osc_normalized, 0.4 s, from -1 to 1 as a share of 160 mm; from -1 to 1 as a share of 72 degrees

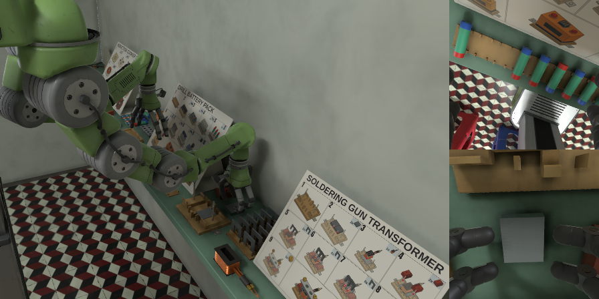R 581 -38 25, 0 0 -100, -2 100 0, 48, tips 18 -32 131, 18 32 131, -18 32 130, -18 -32 131. L 440 371 150, 0 0 -100, 39 -92 0, 126, tips 18 74 147, 18 -74 147, -18 -74 147, -18 74 147. Base. Camera -22 -911 787, 47 75 -47, 86 -51 6

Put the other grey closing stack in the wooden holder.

[-0.003, -0.007, -0.106, 0.000, 0.002, 0.008, 0.29, 0.000, 0.013, -0.006, 0.000, -0.021, -0.001, 0.000, -0.022, 0.000, 0.000, 0.022, 0.000, 0.000, 0.000, 0.000, 0.000, 0.000, 0.000, -1.00, 0.000, 0.000, 0.000, 0.000, 0.000, 0.000, 0.000, 0.000, 0.000, 0.000, 0.000, 0.000, 0.000, 0.000, 0.000]
